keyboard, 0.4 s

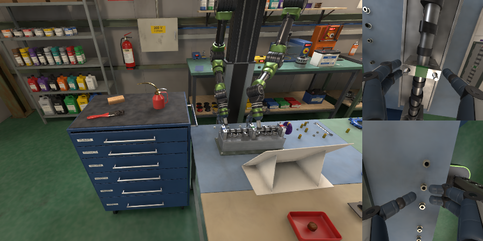R 300 772 1087, 0 100 0, -23 0 97, 22, tips 0 -20 129, 12 19 131, -12 19 131. L 442 655 881, 2 100 3, 14 3 -99, 83, tips 0 50 146, 12 -51 146, -12 -48 147. Base. Camera 802, -1 56 83, 100 2 0

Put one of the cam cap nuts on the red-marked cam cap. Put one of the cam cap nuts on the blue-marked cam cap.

R> x1 L> d1 r13 w1 z3 middle 0 -1 0
